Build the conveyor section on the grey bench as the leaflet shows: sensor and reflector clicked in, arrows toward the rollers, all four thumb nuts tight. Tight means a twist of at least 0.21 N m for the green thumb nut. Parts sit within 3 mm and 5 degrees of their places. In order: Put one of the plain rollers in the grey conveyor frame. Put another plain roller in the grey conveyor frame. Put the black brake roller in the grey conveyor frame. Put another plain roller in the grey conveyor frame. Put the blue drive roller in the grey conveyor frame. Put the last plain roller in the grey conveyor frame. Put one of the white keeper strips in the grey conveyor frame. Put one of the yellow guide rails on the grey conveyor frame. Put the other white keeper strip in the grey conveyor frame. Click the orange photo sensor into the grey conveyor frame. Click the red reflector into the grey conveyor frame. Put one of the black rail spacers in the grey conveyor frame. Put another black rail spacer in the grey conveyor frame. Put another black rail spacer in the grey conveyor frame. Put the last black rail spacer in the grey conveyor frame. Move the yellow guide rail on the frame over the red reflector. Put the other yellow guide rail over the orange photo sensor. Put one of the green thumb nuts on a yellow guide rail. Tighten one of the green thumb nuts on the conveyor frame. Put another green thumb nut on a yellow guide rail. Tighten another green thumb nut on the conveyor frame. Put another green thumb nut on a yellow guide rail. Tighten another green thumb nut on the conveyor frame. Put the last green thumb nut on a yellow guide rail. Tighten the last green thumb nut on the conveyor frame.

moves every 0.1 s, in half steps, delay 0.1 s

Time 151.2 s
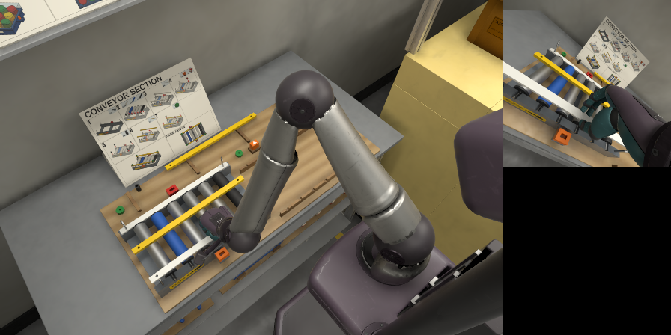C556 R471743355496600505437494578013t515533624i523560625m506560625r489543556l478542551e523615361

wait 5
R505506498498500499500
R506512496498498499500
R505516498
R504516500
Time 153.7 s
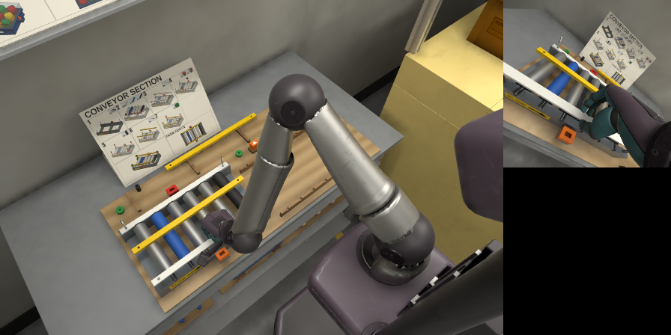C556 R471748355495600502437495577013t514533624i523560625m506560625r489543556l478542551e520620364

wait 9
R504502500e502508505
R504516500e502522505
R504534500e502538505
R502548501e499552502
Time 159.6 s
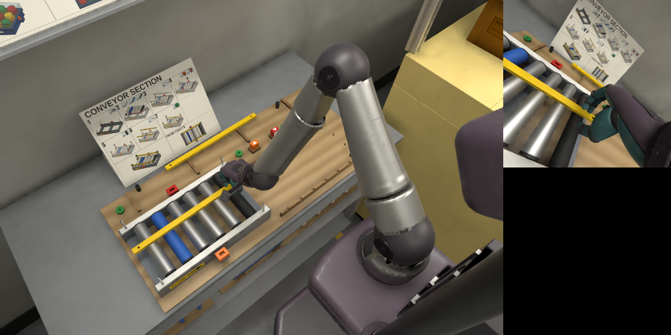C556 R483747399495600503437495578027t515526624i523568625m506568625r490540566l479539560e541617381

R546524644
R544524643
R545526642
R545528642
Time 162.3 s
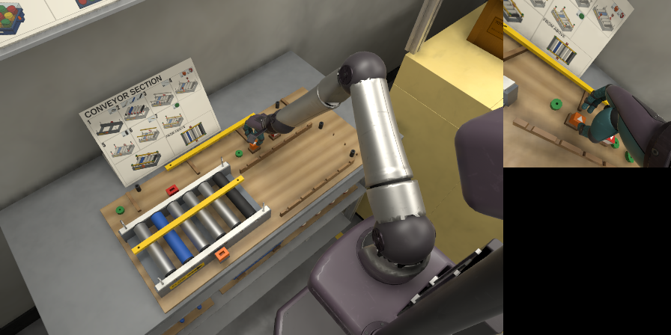C556 R500763457496600505438494578028t515526624i523568625m506568625r490540566l479539560e560640404

R503528499
R503538499
R501536498
R501524498
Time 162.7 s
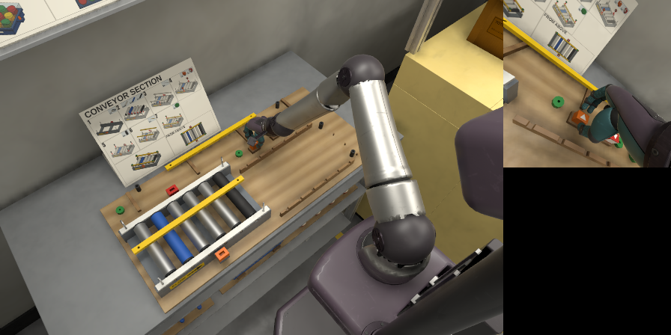C556 R500767457496600505438494578028t515526624i523568625m506568625r490540566l479539560e560643405

R502514496
hold
Rt500504500i500495500m500494500
Rt500503500i500498500m500499500
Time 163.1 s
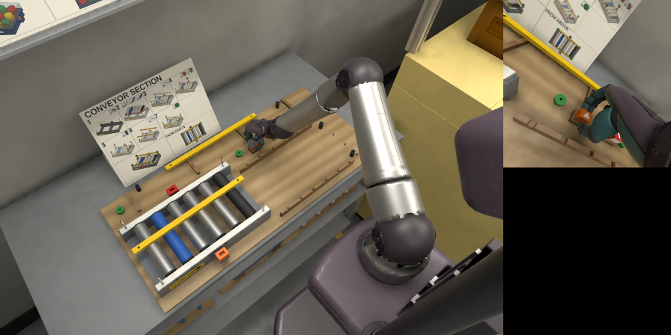C556 R500770457496600505438494578028t515526624i523568625m506568625r490540566l479539560e560646406

Rt501516496i499493498m500492497r500500498l500501498
Rt500503501i500496500m500495500r500500501l500501500
Rt500498501i501500501m500499501r500500501
Rt501511497i500494499m500495498r499500500l500500499
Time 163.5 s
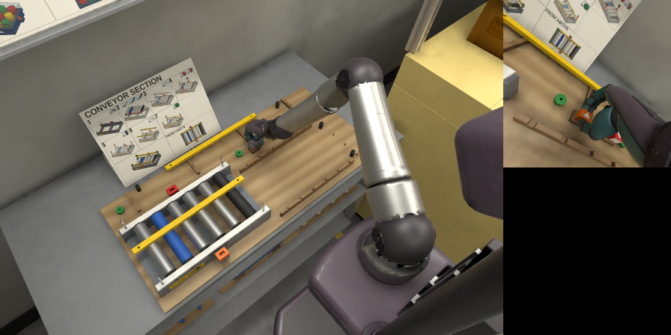C556 R500770457496600505438494578017t515531624i523564625m506563625r490540565l479540559e560646406

Rt503530487i498487495m500488493r500500497l500500497
Rt505539479i497481492m499483490
Rt505537480r500500497l501501497
Rt505537480i497479491m499481491r500500497
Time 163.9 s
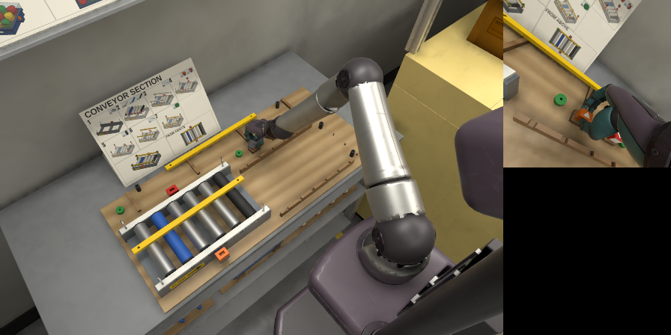C556 R500770457496600505438494578014t515534623i523563625m506562624r490540563l478540557e560646406

Rl501501498
Rr500500497l500500498
hold
Rm498480490r500501497l500500498
hold
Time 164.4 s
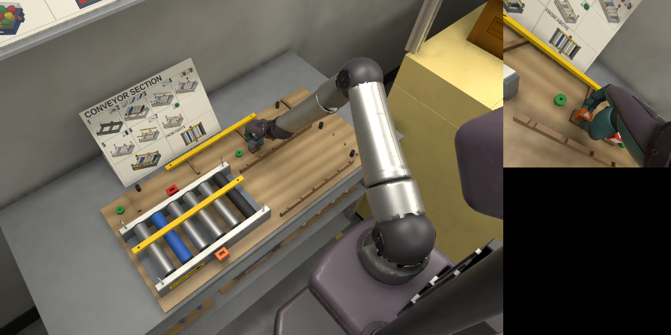C556 R500770457496600505438494578014t516534623i523563625m507563624r490540559l479541554e560646406

R501496498r500501498l500501498
R501482498
R502464496
R500440491r499501499
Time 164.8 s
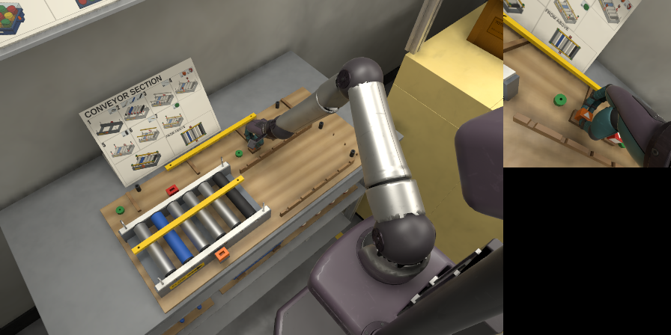C556 R500770457496600505438494578014t516534623i523563625m506562624r490541557l478541552e560646406

R497422479
R489414451
R484414420e482408448
R478426393e477412443
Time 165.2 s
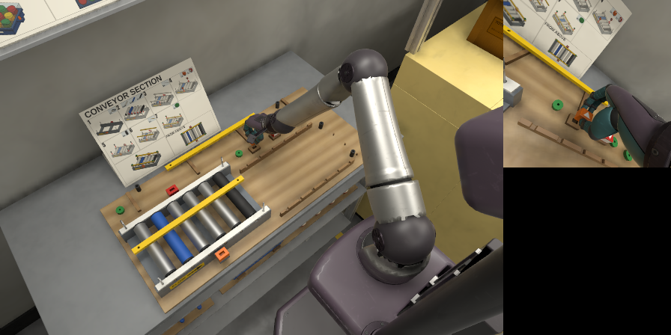C556 R499759454496600505438494578014t516534623i523563625m506562624r490542556l478542551e559636401

R475440376e472422441
R473456367e465436442
R471468361e460446444
R470478359e456456447
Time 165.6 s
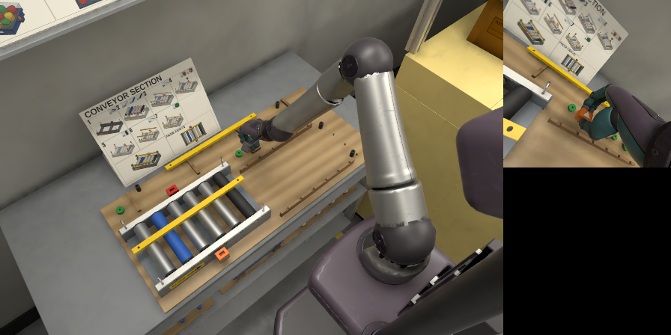C556 R495749436496600505438494578014t516534623i523563625m506562624r490542556l478542551e555622392

R471486357e453466450
R471492357e449474453
R473494358e446480455
R473498358e443488456
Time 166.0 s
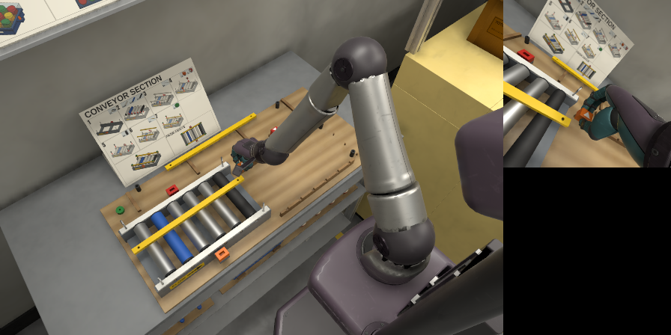C556 R490746414496600505438494578014t516534623i523563625m506562624r490542556l478542551e548616384

R473500358e440494457
R473504358e436500457
R471504357e432504456
R473504358e429510454
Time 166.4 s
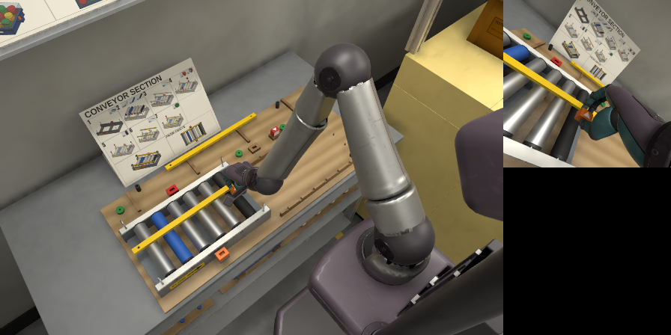C556 R485746391496600505438494578014t516534623i523563625m506562624r490542556l478542551e539615378

R473506358t504537481i497480492r500501499e428514451
R472508360e427520449
R473510362e425526448
R476516375
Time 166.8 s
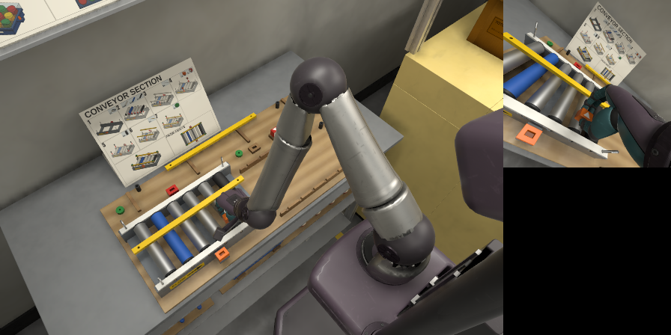C556 R480747369496600505438494578014t515534623i522563625m506562624r490543556l478542551e528617370

R482522395
R489528429
R494530460
R499524482
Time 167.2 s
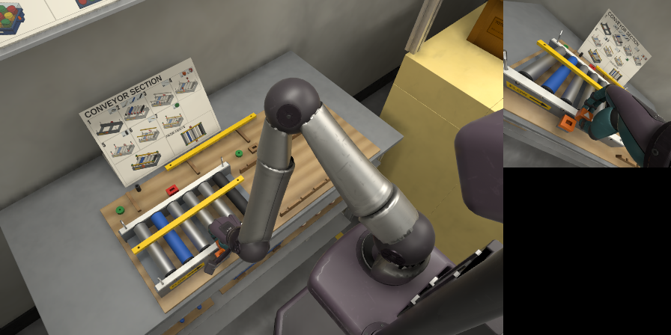C556 R476750351497600505438494578014t515534623i522563625m505562624r490543556l478542551e517622363

hold
Rt503537481
hold
hold
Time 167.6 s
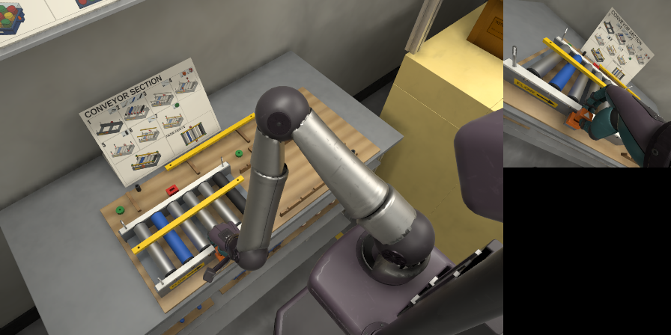C556 R476753349497600505438494578014t515534623i522563625m505562624r490543556l478542551e514625363

hold
hold
R504498502
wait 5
R504506500498494504500
R504514500496490505500
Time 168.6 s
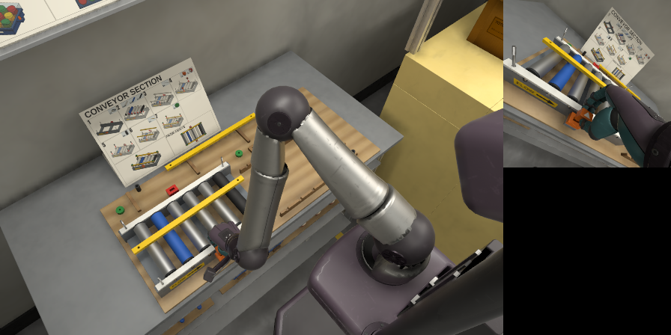C556 R476753349497600505438494578014t515534623i522563625m505562624r490543556l478542551e514625363

R504522500496492505500
R504524500
R503524499
R503526499
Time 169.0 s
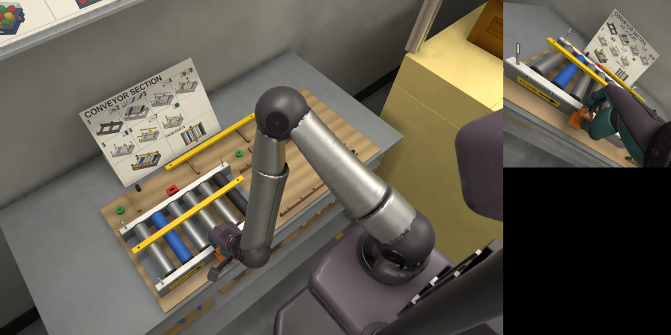C556 R476756349494600503435494576014t515534623i522563625m505562624r490543556l478542551e513627365

R503522499
R504524500
R503524499t506537480m500481491
R504520502
